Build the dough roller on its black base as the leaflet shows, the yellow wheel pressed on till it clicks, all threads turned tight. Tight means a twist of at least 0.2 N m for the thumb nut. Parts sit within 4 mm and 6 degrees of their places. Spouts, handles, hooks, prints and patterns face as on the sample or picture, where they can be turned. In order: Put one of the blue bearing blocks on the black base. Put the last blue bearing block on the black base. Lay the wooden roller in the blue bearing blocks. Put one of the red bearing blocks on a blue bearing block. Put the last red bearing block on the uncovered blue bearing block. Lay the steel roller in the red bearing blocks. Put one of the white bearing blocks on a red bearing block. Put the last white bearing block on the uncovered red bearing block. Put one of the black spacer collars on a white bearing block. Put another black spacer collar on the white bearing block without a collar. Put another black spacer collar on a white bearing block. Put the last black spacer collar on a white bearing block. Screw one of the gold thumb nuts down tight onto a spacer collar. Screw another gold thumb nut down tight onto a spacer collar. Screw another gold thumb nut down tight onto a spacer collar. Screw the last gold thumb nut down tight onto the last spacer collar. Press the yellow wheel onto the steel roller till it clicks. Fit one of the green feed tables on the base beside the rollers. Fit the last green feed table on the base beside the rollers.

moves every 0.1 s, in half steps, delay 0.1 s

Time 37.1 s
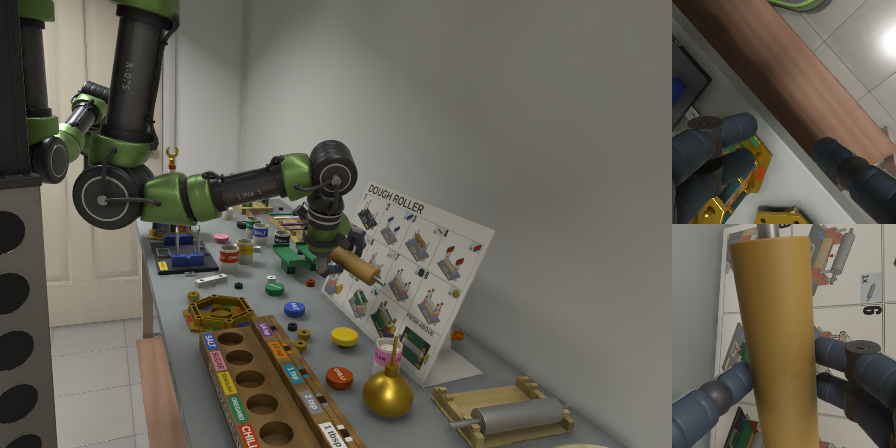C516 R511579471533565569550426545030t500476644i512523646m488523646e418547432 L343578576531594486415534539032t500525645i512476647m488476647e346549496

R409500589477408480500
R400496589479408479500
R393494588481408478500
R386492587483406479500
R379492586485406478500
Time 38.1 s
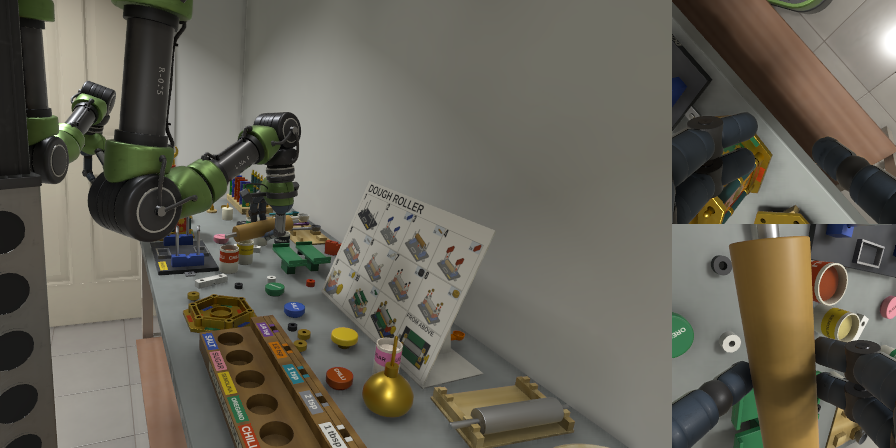C516 R464578510469584546438446557030t500476644i512523646m488523646e430548421 L343578576531594486415534539032t500525645i512476647m488476647e346549496

R369486588495410480500
R367486587496412482500
R367486587493414481500
R364488586490416483500
R364494586487418482500
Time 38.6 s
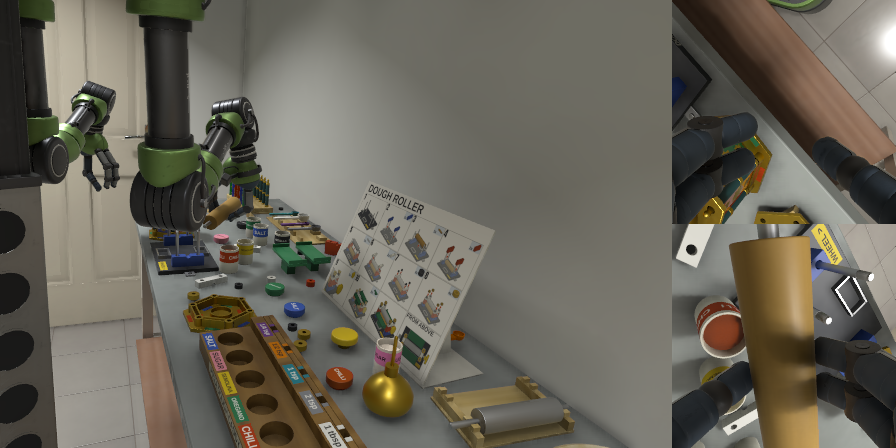C516 R436576528462591517409460507030t500476644i512523646m488523646e437549437 L343578576531594486415534539032t500525645i512476647m488476647e346549496

R366512581484422481500
R375532572484428481500
R405552552490444483500
R439566531495462489500
R470572512500480496500
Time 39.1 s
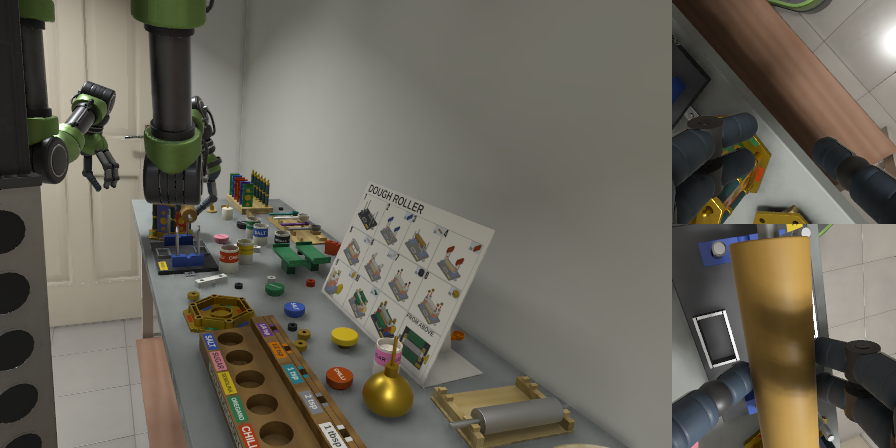C516 R411582544474596488412471463030t500476644i512523646m488523646e431545461 L342578576532594486415535539032t500525645i512476647m488476647e346549496

R492574502
R501570497
R503562496
R501540497
hold
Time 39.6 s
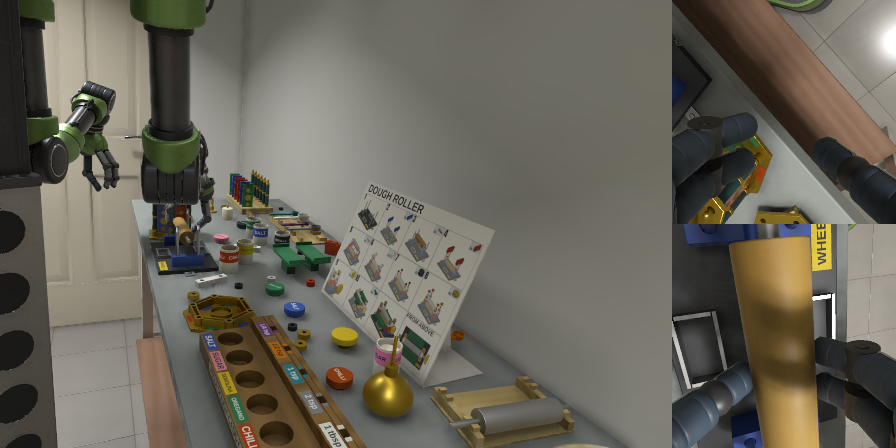C516 R409596545475596487414472458030t500476644i512523646m488523646e429545461 L343578576532594486415534539032t500525645i512476647m488476647e346549495

hold
R501500497
hold
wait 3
R503498496
R505500496
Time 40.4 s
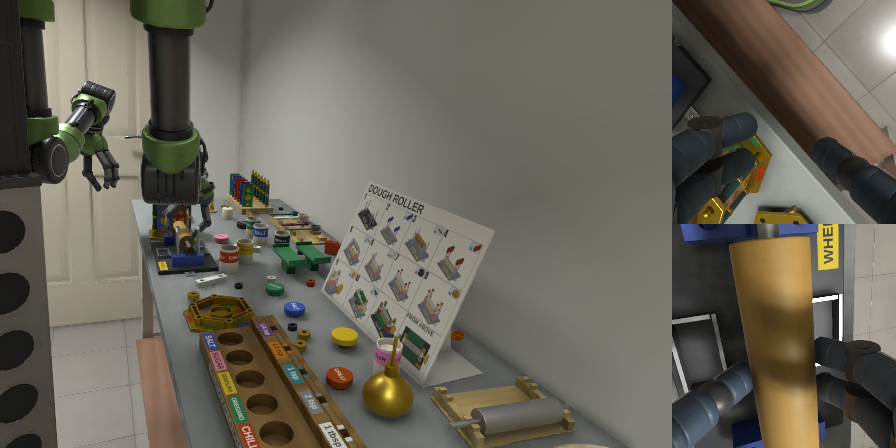C516 R409598545475596487414472458030t500476644i512523646m488523646e430545461 L343578576532594486415535539032t500525645i512476647m488476647e346549496

hold
hold
hold
R501502497
R500508496503502501500
R500516496
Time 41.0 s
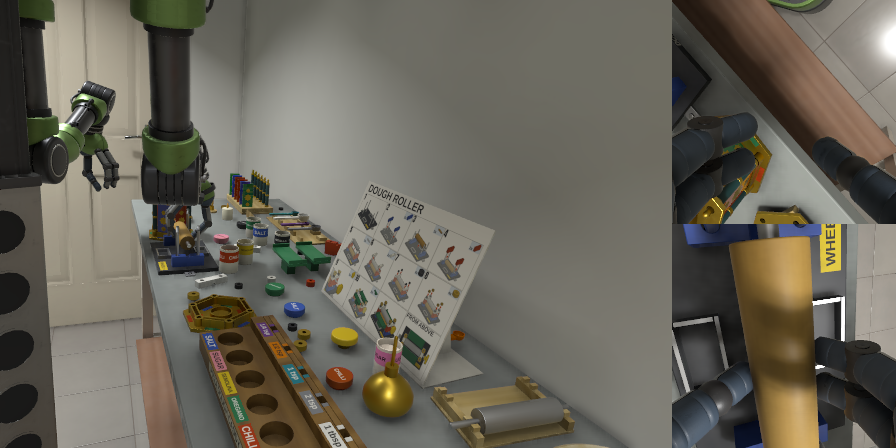C516 R409599545475596487414472458030t500476644i512523646m488523646e430545461 L343578576532594486415535539032t500525645i512476647m488476647e346549496

R500520496
R499522498502500499500
R501522497
R501518497
R501514497
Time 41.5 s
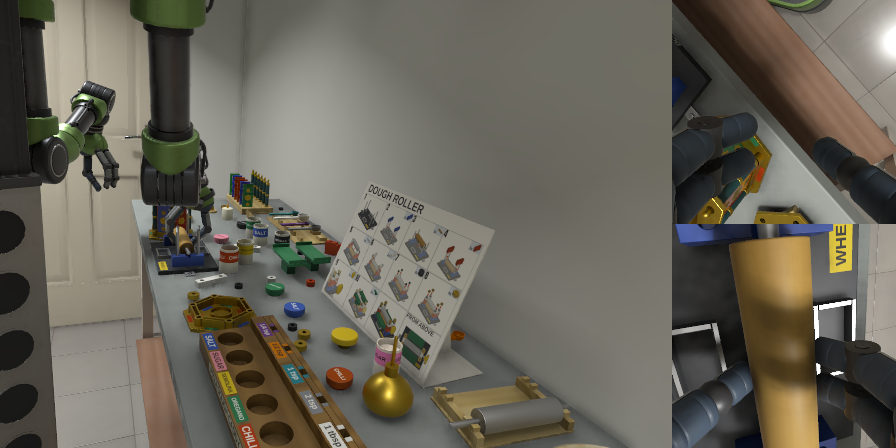C516 R409603544475596489413473458030t500476644i512523646m488523646e430545460 L343578576532594486415535539032t500525645i512476647m488476647e346549496

hold
hold
hold
hold
Rt500510498i500491498m500491498
Rt500499500i500499500m500499500
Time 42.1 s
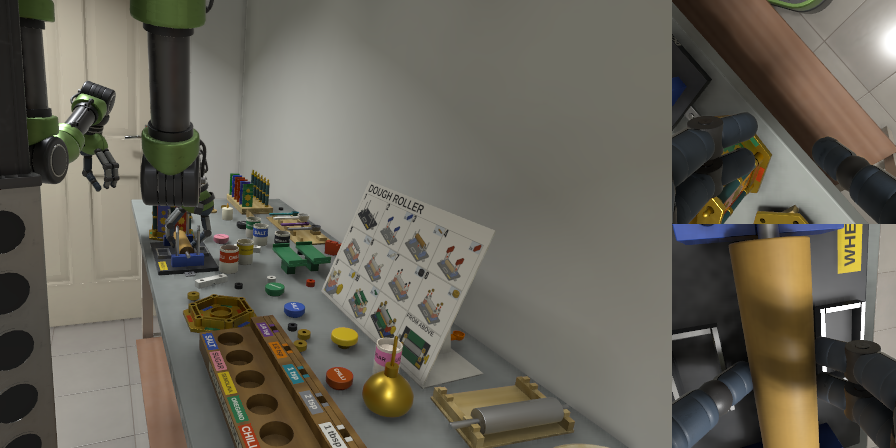C516 R409605544475596489413473458030t500476644i512523646m488523646e430545460 L343578576532594486415535539032t500525645i512476647m488476647e346549496

Rt500499500i500502500m500501500
Rt500498500i500503500m500503500
Rt500498500i500503500m500503500
hold
Ri500502500m500502500
hold
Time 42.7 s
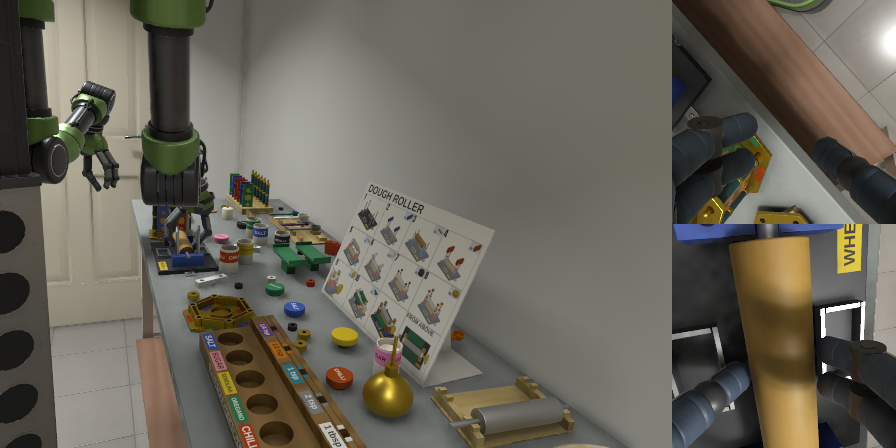C516 R409605544475596489413473458038t500472645i512527647m488527647e430545460 L343578576532594486415535539032t500525645i512476647m488476647e346549496

Rt500499500
Ri500501500m500501500
R501482497
R501456497
R516434497498506496500t500491501i500508500m500508500
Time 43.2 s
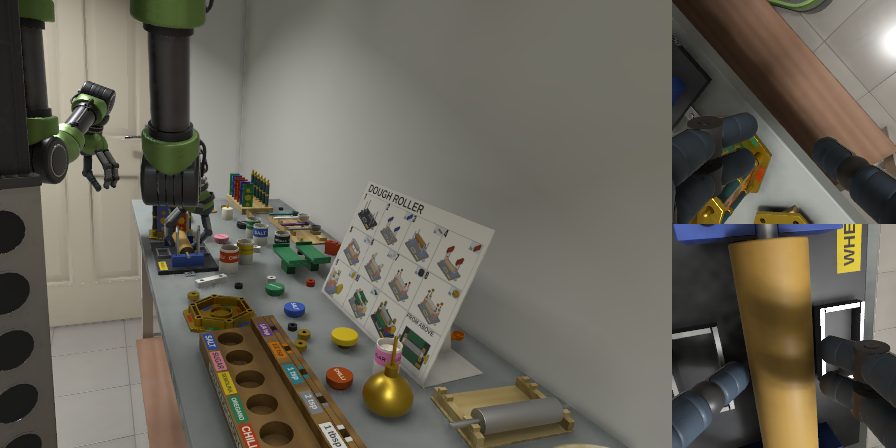C516 R409604544475596489413473458040t500471645i512528647m488528647e430545460 L343578576532594486415535539032t500525645i512476647m488476647e346549496

R543424497498516490500t500483501i500517500m500517500
R581430499498528486500t500477500i500523500m500523500
R615446499496538482500
R639466499496544482500
R650484500494544483500
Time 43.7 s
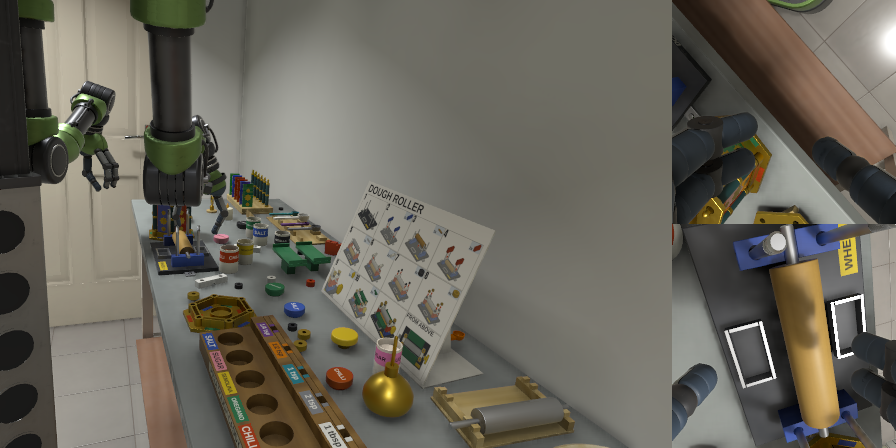C516 R421591545480598491407478471083t500449646i512549647m488549647e432545461 L342578576532594486415535539032t500525645i512476647m488476647e346549496

R655494500496544486500t500499500
R654502498497544488500
R654506498497544488500
R655508495498542490500
R655508495498542490500
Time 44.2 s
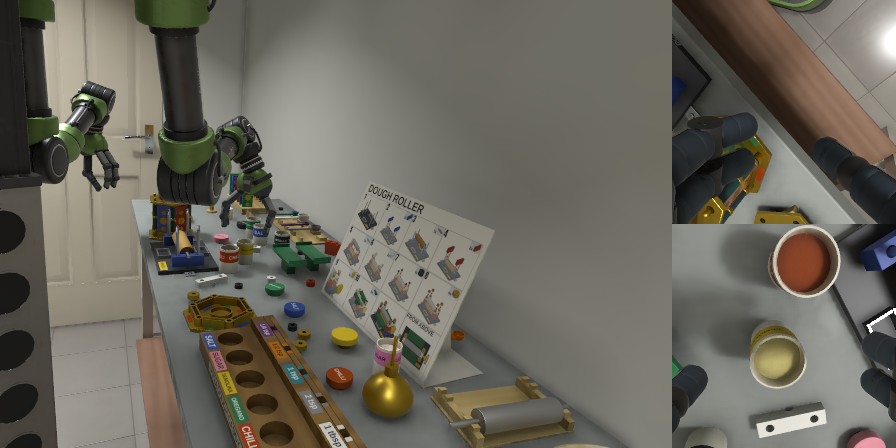C516 R453589545487599493401487503089t500446645i512553647m488553647e439544464 L343578576532594486415535539032t500525645i512476647m488476647e346549496

R655508495499542489500
R655508495499542489500
R653508496502542490500
R655508495502540490500
R654508494504540489500
